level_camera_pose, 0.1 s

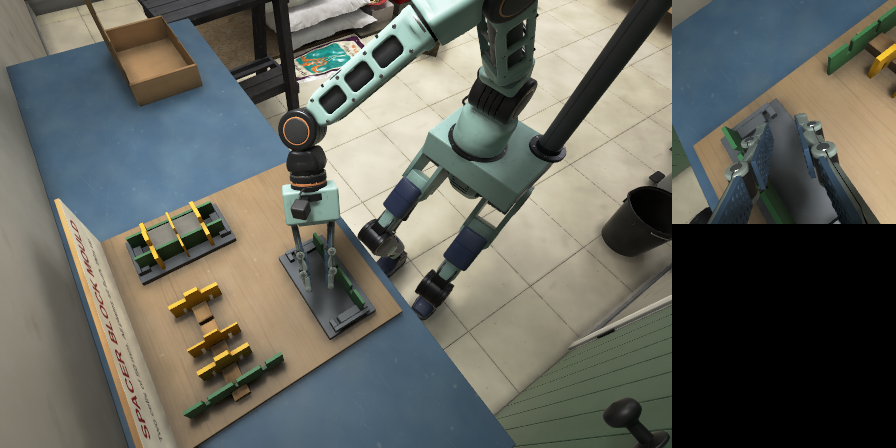R 2 674 308, 11 79 -60, -99 2 -16, 28. Camera 798, 4 84 54, 100 -5 0
R500669327511579440401502484028

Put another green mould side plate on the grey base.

R497668321501579439400501501028
